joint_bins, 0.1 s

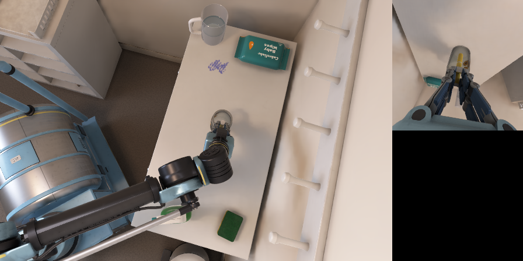R joints -83 19 107 29 71 -61, 244 780 951, -42 39 -82, -67 -74 -1, 15. Camera 387 601 1934, -18 10 -98, 49 87 0

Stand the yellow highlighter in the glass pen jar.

128 128 129 128 128 128 1
